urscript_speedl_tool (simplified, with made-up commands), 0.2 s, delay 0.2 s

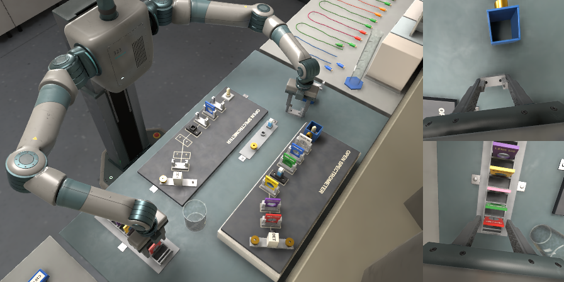R -192 1198 397, 0 100 0, 62 0 78, 67. L 381 1240 1021, 0 100 -1, 91 0 -41, 63. Base. Camera 1243, 0 82 57, 100 0 0

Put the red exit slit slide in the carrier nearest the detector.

right: speedl(in_tool([0.000, 0.000, 0.000, 0.00, 0.00, 0.00]), a=5)
right: rq_move(122)
left: speedl(in_tool([0.000, 0.000, -0.068, 0.00, 0.00, 0.00]), a=5)
left: rq_move(140)
set_base([0.000, 0.000, 0.00])
